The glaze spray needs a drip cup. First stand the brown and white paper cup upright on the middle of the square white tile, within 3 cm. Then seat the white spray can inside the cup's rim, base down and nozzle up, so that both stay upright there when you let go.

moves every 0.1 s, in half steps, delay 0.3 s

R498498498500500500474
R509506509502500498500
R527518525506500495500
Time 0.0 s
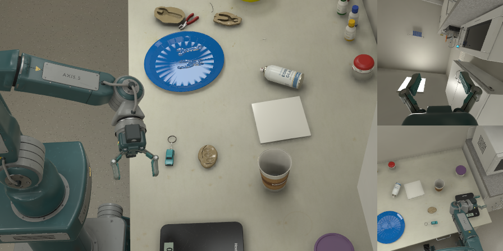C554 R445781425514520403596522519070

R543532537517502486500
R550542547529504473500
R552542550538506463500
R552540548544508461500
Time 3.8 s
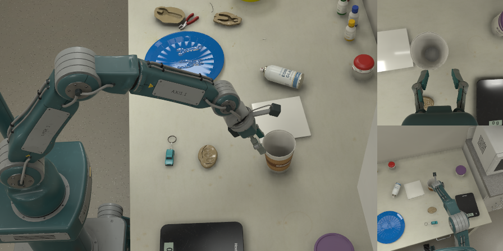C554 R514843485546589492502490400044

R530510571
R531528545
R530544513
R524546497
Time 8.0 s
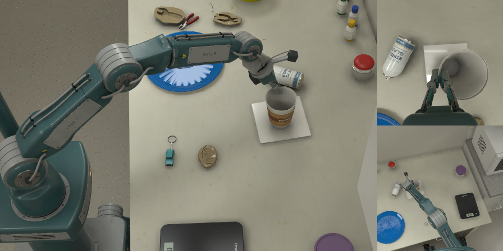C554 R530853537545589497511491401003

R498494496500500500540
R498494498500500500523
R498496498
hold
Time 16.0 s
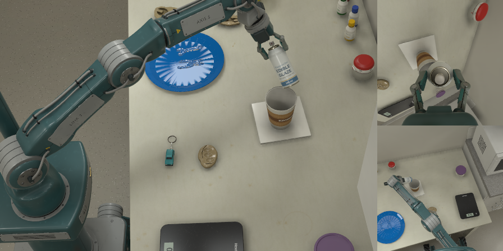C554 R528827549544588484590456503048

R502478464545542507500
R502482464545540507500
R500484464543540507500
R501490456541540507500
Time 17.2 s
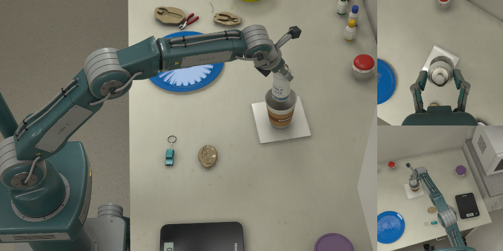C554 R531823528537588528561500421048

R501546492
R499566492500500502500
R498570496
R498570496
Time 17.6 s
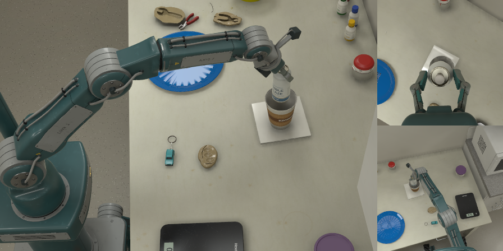C554 R531825528537589528562499421048

R498564498
R498546498
R498532498
R496520498
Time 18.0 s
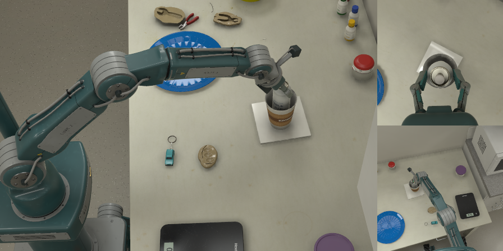C554 R531842527536589528562500421048

R496514498
R498506498
hold
hold
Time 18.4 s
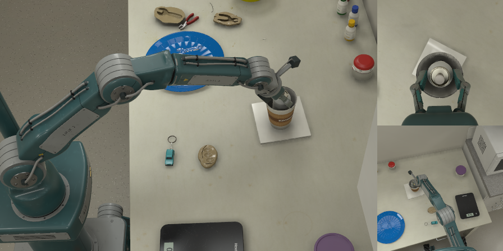C554 R531851527536589528562500421048

R498498498502500500510
R498498498502500500505
R498498498500500500500
hold
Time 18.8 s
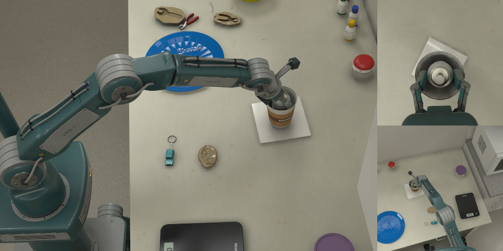C554 R531852527536589528562500421048

hold
hold
R498486496
R495468494
R486450487
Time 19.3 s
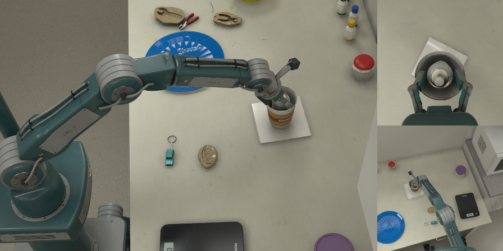C554 R531852527536589529562500421053

R473438479
R460428468
R449418460
R449422460
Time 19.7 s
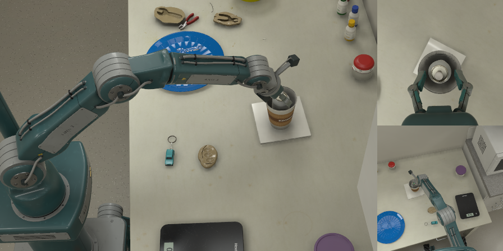C554 R530846526536589529562500421053

R460440468
R476464481
R489482491
hold
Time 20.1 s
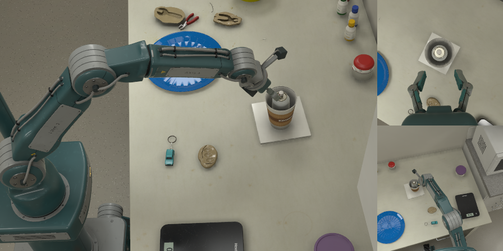C554 R520830518537589529562500421053

hold
hold
hold
hold
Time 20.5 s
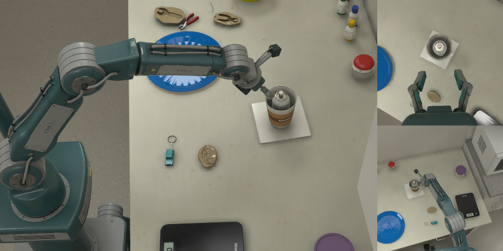C554 R517826516536589529562500421053

hold
hold
hold
hold
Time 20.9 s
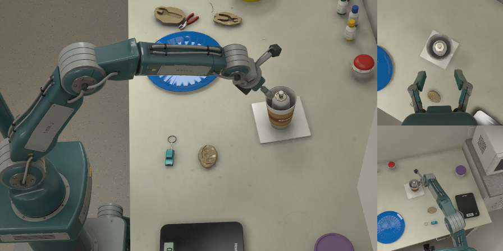C554 R517826516536589528562500421053

hold
hold
hold
hold
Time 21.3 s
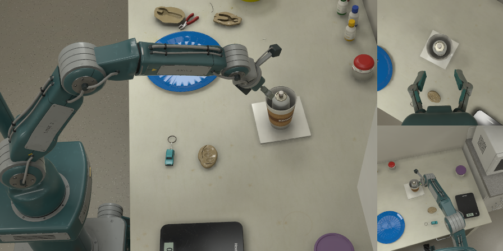C554 R517826516536589528562500421053

done
